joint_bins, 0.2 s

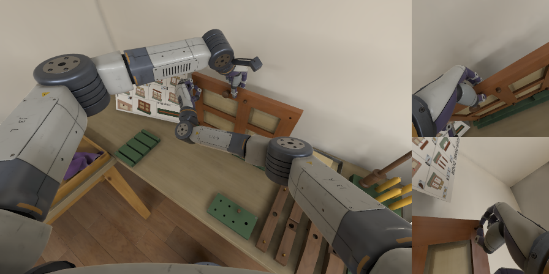R joints 63 -5 -93 55 -54 -67 49, 734 92 300, 88 -46 8, 37 79 49, 2, tips 17 35 106, 18 58 108, 7 45 63, -10 43 56, -22 42 51. L joints 91 13 -90 73 70 -55 40, 667 -71 311, 1 -10 -100, -87 48 -6, 19, tips 12 -33 125, 23 -66 128, 4 -66 129, -10 -40 66, -22 -39 59. Torso joints 830. Base. Head 4 50. Camera 127 6 697, 64 5 -77, 7 -100 0

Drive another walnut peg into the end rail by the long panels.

128 128 128 128 128 128 128 0 128 128 128 128 128 128 128 128 128 128 128 128 128 128 128 128 128 128 128 128 128 128 9 128 128 128 128 128 128 128 128 128 128 128 128 128 128 128 128 128 128 128 128 128
